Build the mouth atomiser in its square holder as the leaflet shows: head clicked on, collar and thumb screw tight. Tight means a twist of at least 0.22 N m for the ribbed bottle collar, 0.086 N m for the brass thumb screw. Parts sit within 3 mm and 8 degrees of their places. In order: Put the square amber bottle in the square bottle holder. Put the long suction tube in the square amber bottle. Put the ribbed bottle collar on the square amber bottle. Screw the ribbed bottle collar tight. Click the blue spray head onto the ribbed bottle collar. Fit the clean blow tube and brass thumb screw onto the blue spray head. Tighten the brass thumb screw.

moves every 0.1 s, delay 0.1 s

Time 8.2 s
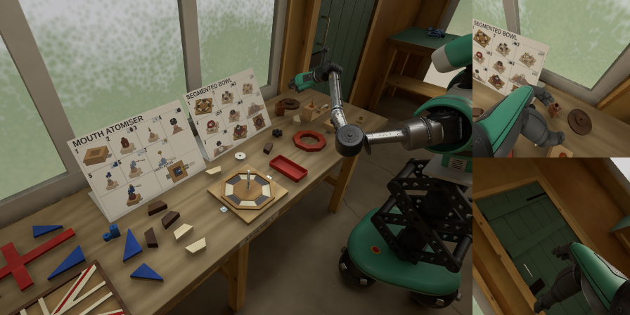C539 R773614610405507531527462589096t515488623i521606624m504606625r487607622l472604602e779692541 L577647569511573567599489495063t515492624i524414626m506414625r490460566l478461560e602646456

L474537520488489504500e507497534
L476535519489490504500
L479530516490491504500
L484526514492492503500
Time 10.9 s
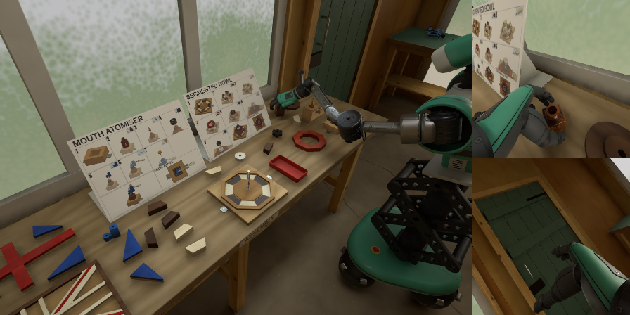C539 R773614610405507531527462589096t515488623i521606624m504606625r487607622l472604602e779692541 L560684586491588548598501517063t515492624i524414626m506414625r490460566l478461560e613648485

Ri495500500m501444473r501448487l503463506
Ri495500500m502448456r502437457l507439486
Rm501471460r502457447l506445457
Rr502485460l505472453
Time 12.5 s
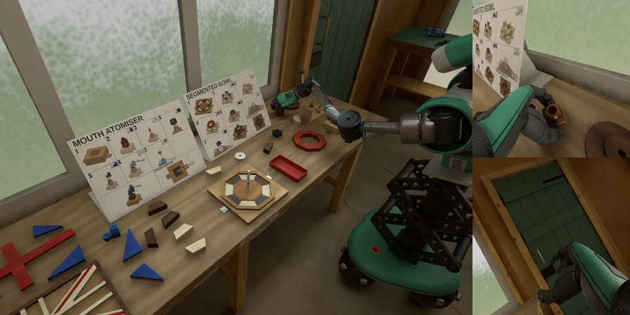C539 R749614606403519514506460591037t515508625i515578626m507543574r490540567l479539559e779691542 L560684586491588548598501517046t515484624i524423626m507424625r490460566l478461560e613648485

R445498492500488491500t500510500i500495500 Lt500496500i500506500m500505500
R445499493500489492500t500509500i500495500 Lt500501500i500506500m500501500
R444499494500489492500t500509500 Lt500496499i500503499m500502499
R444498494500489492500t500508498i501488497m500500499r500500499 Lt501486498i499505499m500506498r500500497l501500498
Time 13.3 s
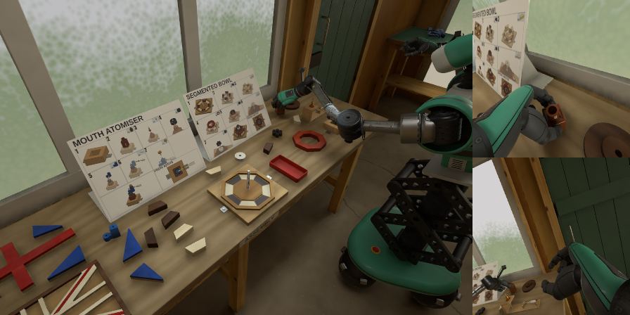C539 R702614599411543482465464587014t515526624i516565625m507544574r490540566l479539559e789678560 L560680586491587548598501517039t515481624i524428626m506427625r490460563l479461557e612647485

R444499494500489492500t500497501i499506501r500500501l500500501 L512455494500506500500r500500497l500500498e490488490
R444501494500489492500t499492502 L517453492500507500500r500500497l500500498e490487488
R449503495500490493500 L520457490500509500500
R457506497500492494500e497451525 L522467488500510500500r500499497l500499498
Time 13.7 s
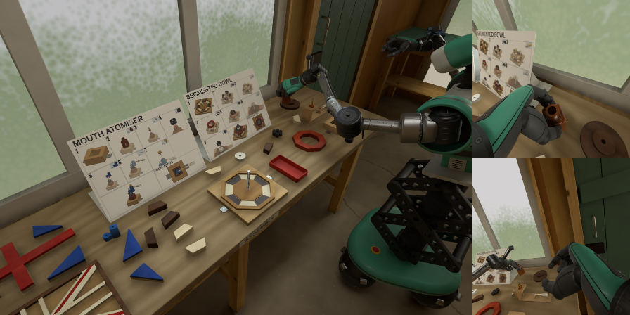C539 R679614595422553468447470579014t515526624i515567625m507544575r490540566l479539560e792657577 L566662584495587548600501509038t515481624i524428625m506428625r490460560l479460554e608642481

R464508499500493495500e481478522 L523475487499510499500
R462511500500493495500e461503522 L527480486499512499500
R454516498500492495500 L534483483500516500500r500499498l500499498
R449520496500491494500 L540487479500518500500
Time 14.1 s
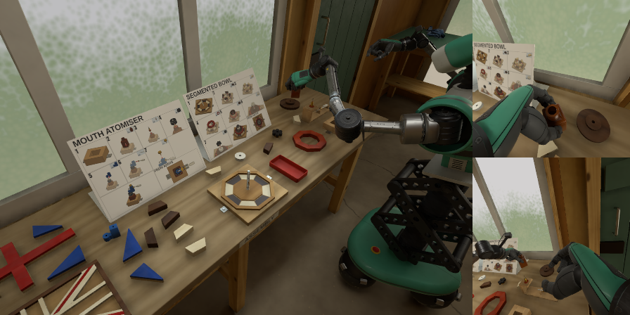C539 R663619593431560459435475572016t515525624i515568625m507544575r490540566l478539560e784646587 L577652578503588548600501493038t515482624i524428625m506428625r490459558l478459553e605641474

R448524494500490493500 L542492476500519499500
R450528494500491493500 L543496477500519499500t501477495r499498499
R452531495500491493500 L543499477500519500500e495504472
R455533496501492494500 L543502478499519500500e496503473
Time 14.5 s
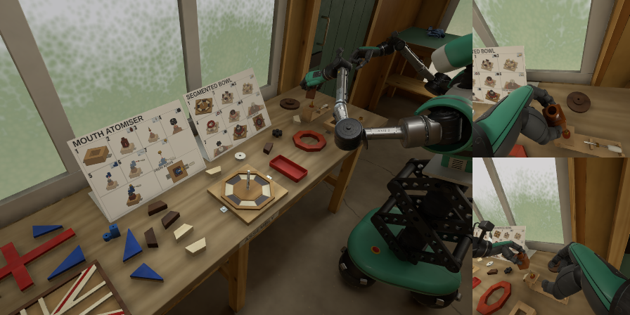C539 R642630590444566449423483562016t515525624i515568625m507544575r490540566l478539560e761652593 L595649569515588546594501467038t515482624i524428625m506428625r490458556l478459551e602643463

R456535496501492494500 L543505478499520499500e498504474
R457536496500492494500 L543510478500519499500e500507474
R457537496500492494500 L541516478500519499500e501508474
R458536496500492494500 L536522481500517499500e502509475
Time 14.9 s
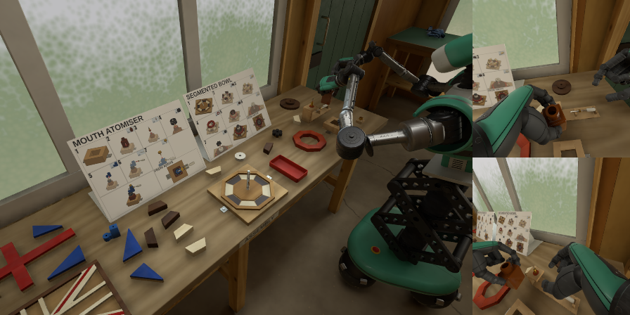C539 R625645588458570443415490551016t515525624i515568625m507544575r490540566l478539560e743654591 L613652560526588540582501443038t515482624i524428625m506428625r490457556l478459551e601645452

R459534496501493495500 L529529485500513500500e503510478
R463531497501494495500 L521532489500509500500e504510481
R469527498500495496500 L515531492500507499500e505509484
R475520498500496497500 L510525495500505499500
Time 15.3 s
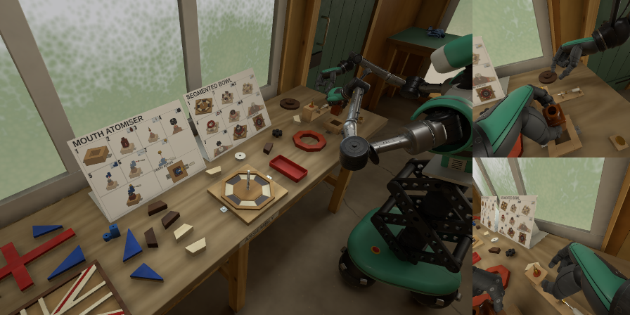C539 R609659586470573439409497541016t515525624i515568625m507544575r490540566l478539560e726654587 L624664554533588535572501430038t515482624i524428625m506428625r490457556l478459551e603649442

R482516498501497498500 L505520497
R489510499501498498500 L502513499
R495505500
L500501500
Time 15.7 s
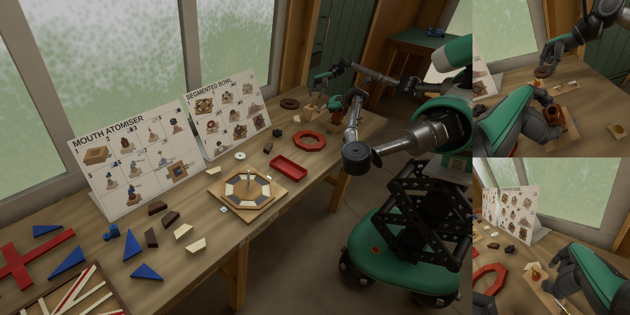C539 R603665585476574437407500537016t515525624i515568625m507544575r490540566l478539560e716652583 L626672553535588534569500428038t515482624i524428625m506428625r490457556l478459551e604652439

hold
hold
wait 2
R500498501
hold
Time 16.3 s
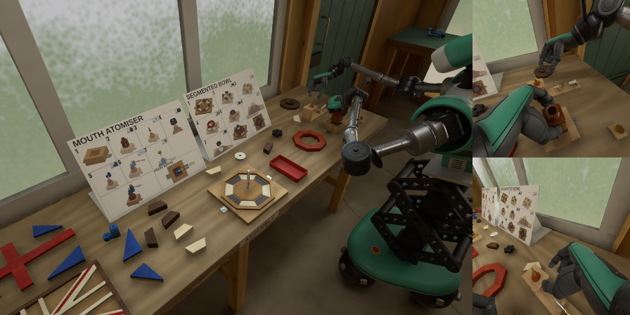C539 R603665585475574438407500537016t515525624i515568625m507544575r490540566l478539560e716652583 L626672553535588534569500428038t515482624i524428625m506428625r490457556l478459551e604652438

hold
hold
L501502501499500500500
L501505503
R501500500 L501506504498499501500
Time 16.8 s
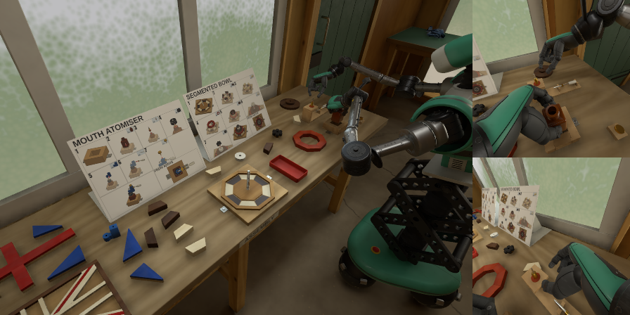C539 R603665585475574438407500537016t515525624i515568625m507544575r490540566l478539560e716652583 L626672553535588533569500428038t515482624i524428625m506428625r490457556l478459551e604652439

L501507503
L501508501
L501511500
L501513500
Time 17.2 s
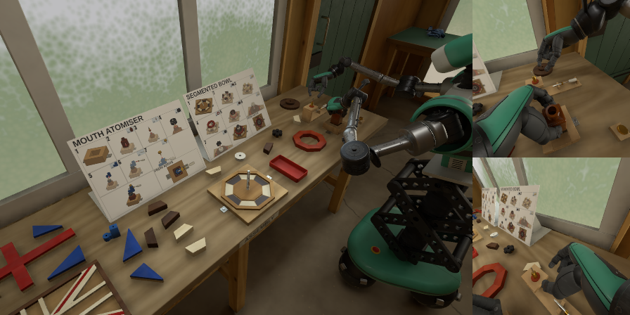C539 R603665586475574438407500537016t515525624i515568625m507544575r490540566l478539560e716652583 L627675554534589532570499428038t515482624i524428625m506428625r490457556l478459551e605653441

L500514500
L500513500
L500511499
L500507499
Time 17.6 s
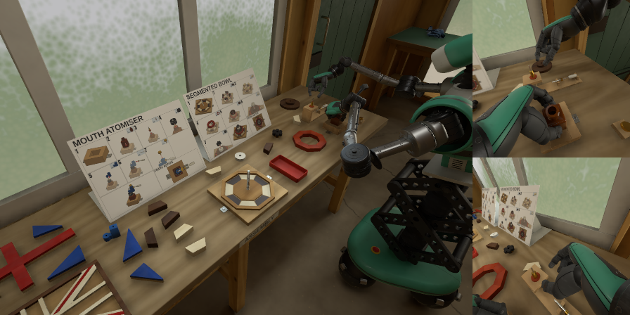C539 R603665586475574438407500537016t515525624i515568625m507544575r490540566l478539560e716652583 L627681554534588532570499428038t515482624i524428625m506428625r490457556l478459551e605655440

hold
L500500500
hold
Lt502483496i499508498m500508497
Lt501494499i500503499m500503499
Lt500501500i500499500m500499500
Lt500501500i500499500
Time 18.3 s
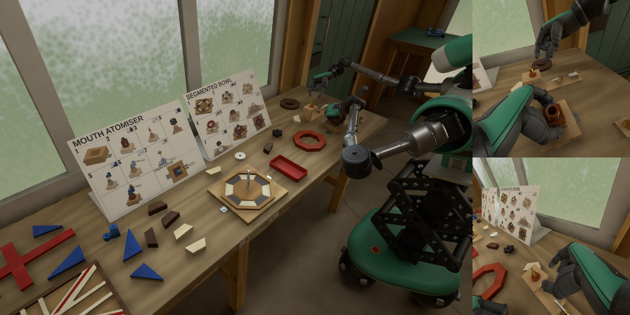C539 R603665586475574438407500537016t515525624i515568625m507544575r490540566l478539560e716652583 L627683554534589532570499428040t515483624i524428625m506428625r490457556l478459551e606656439

Lt500501500i500498500m500498500
Lt500502500i500498500m500497500
Lt500505500i500494500m500493500r500501501l500501501
Lt500509500i500490500m500490500r500501502l501502503
Lt500506500r500502506l501502505
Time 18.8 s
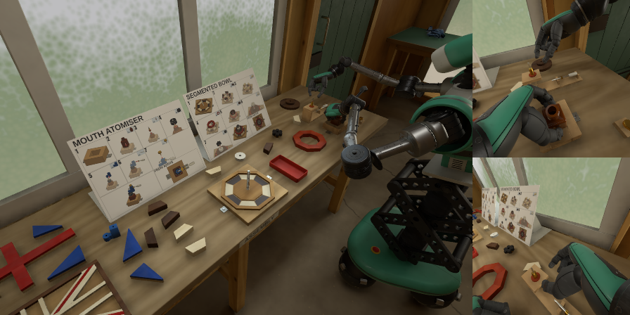C539 R603665586475574438407500537016t515525624i515568625m507544575r490540566l478539560e716652583 L627683554534589532570499428049t515487624i524423625m506422625r490457556l478459551e606656439

Lt500503500r500501504l501501503
Lr501503504l500500502
Lt500499500r500501505l500500502
L500498499
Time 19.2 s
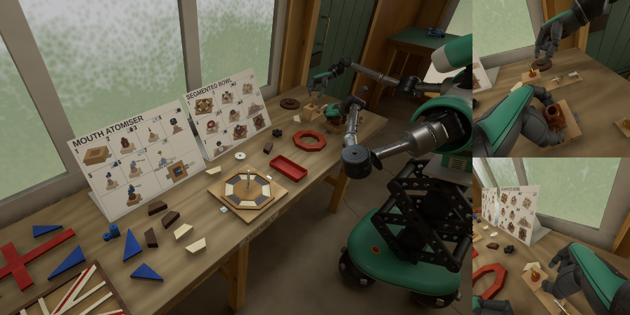C539 R603665586475574438407500537016t515525624i515568625m507544575r490540566l478539560e716652583 L627683554534588532570499428061t515491624i524416625m506416625r490460562l478461555e606656439

L497490497
L494481494l501500502
L493475491499499500500r500500501
L493474489499497501500
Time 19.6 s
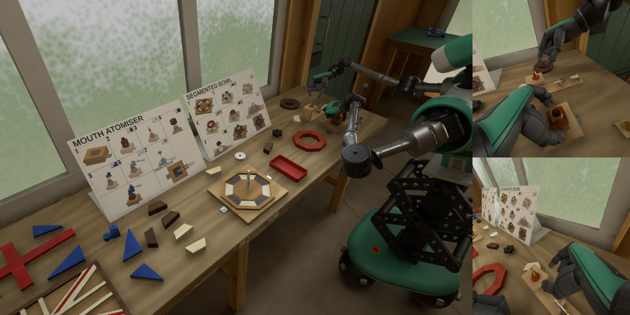C539 R603665586475574438407500537016t515525624i515568625m507544575r490540566l478539560e716652583 L625678553534589532570499429060t515491624i524416625m506416625r490460565l479461558e605654438

L497479489498494502500l500500501
L501488489497491502500l500500501e497492502
L506496490495488503500
L508501489494485504500
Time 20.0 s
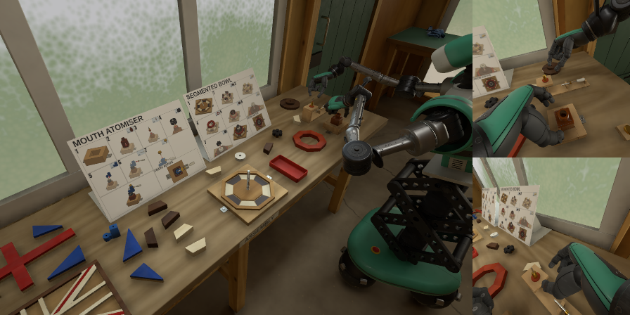C539 R603665586475574438407500537016t515525624i515568625m507544575r490540566l478539560e716652583 L624671548528590532577499436060t515491624i524416625m506416625r490460566l478461559e604650437

L510504489494484504500
L510505489494483504500
L510505489493483503500
L509505489493483503500
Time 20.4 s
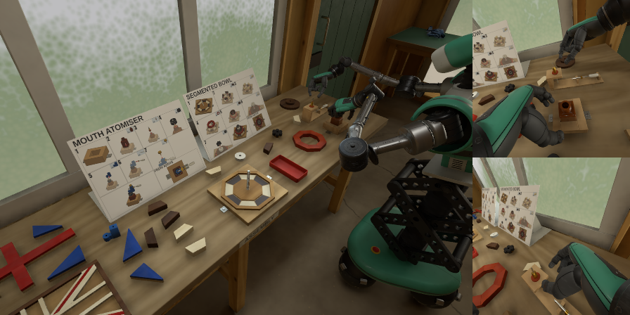C539 R603665585475574438407500537016t515525624i515568625m507544575r490540566l478539560e716652583 L627672543516594530590499456060t515491624i524416625m506416625r490460566l479461559e604652444

L509505489493483503500
L509505489493482502500e500495529
L509505490492483501500e493472528
L508505490492483501500e488449526
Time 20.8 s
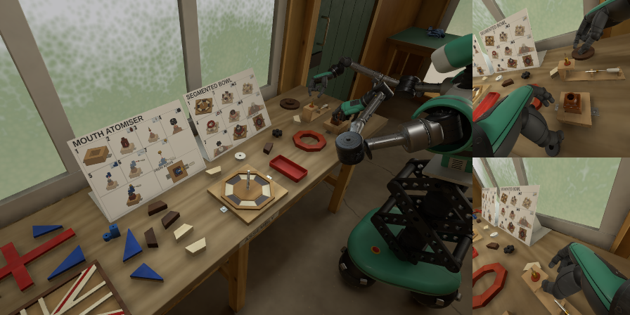C539 R603665585475574438407500537016t515525624i515568625m507544575r490540566l478539560e716652583 L630674538506597524598499480060t515491624i524416625m506416625r490460566l479461559e604653455

L507505489492483501500e491440525
L506506488492482501500e497446524
L506507488492482500500e502457523
L506508489492483499500e505467522
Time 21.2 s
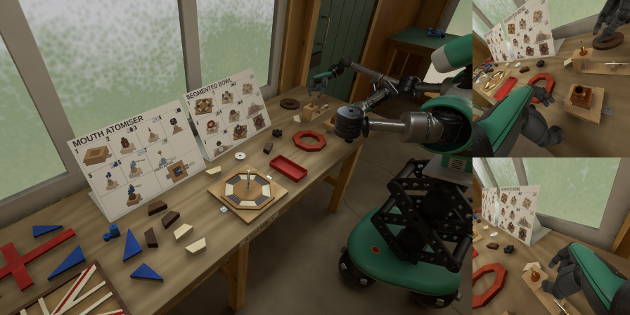C539 R603665586475574438407500537016t515525624i515568625m507544575r490540566l478539560e716652583 L633677533499599514600500505060t515491624i524416625m506416625r490460566l479461559e601632465

L506509490492483498500e506476519
L506508490493484498500e507482517
L505507491494487499500e506486513
L505507493495489499500e505490511
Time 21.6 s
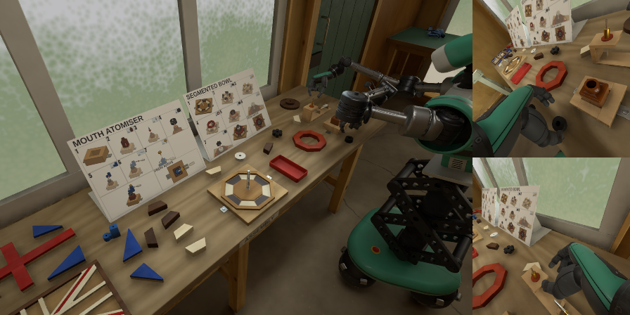C539 R603665586475574438407500537016t515525624i515568625m507544575r490540566l478539560e716652583 L635681529499600504596500529060t515491624i524416625m506416625r490460566l479461559e603621473

L503505495496492499500e504491508
L502504496497494499500e503494506
Le501497502
hold
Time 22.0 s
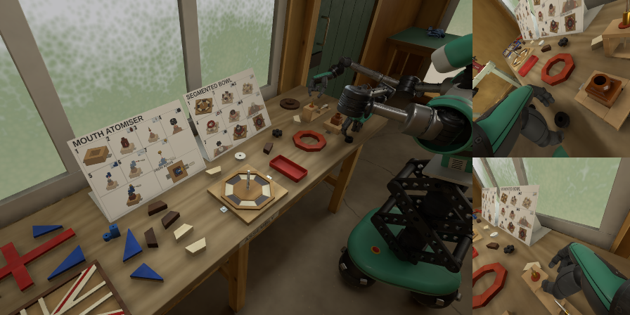C539 R603665586475574438407500537016t515525624i515568625m507544575r490540566l478539560e716652583 L636683526500600499592501539060t515491624i524416625m506416625r490460566l479461559e605617476

hold
hold
R496503492
R493506485
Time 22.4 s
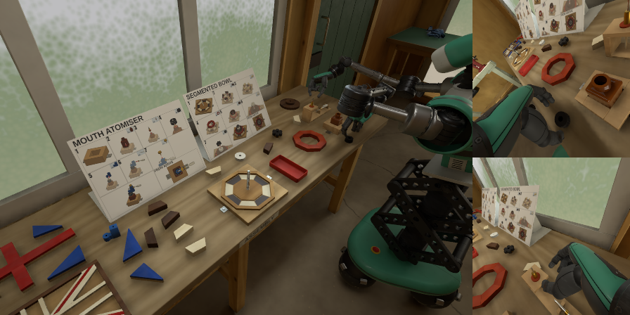C539 R603665585475574438407500537016t515525624i515568625m507544575r490540566l478539560e716652583 L636683526500600499592501539060t515491624i524416625m506416625r490460566l479461559e605617476

R491510481
R492511482
R494511485
R496508490
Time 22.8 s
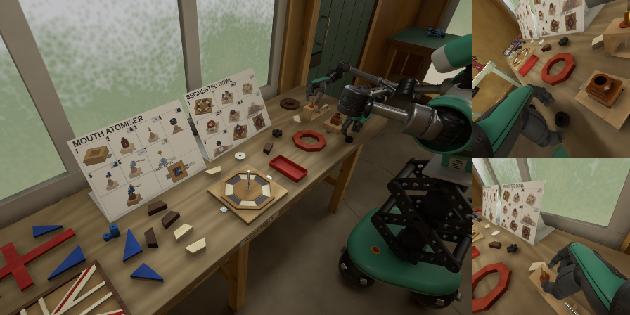C539 R599669578475574438407500537016t515525624i515568625m507544575r490540566l478539560e714654581 L636683526500600499592501539060t515491624i524416625m506416625r490460566l479461559e605617476

R498504495
hold
hold
hold
Rt500506500i500496500 L501500500500503500500t500499500i500501500m500501500e501494500
